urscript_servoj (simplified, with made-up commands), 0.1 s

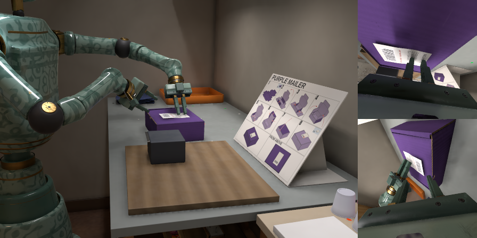R joints 58 18 -65 105 -165 62 -64, 526 88 965, 53 67 -53, -54 -22 -81, 48. L joints 94 35 -104 66 -74 56 -67, 643 175 916, 23 -53 -82, 93 38 2, 18. Torso joints 312. Base. Camera 772 -1132 1237, -10 96 -26, 99 11 1
right: servoj([1.0192, 0.3122, -1.1391, 1.8295, -2.8728, 1.0817, -1.1202])
right: rq_move(144)
left: servoj([1.6367, 0.6157, -1.8083, 1.1434, -1.2914, 0.9694, -1.1629])
left: rq_move(214)
set_torso([0.312])
set_base([0.000, 0.000, 0.0000])

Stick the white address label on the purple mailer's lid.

right: servoj([1.0568, 0.3882, -1.1691, 1.9381, -2.8646, 1.1154, -1.0610])
right: rq_move(140)
left: servoj([1.6915, 0.6483, -1.8688, 1.2489, -1.2829, 0.9245, -1.0814])
left: rq_move(213)
set_base([0.000, 0.000, 0.0001])
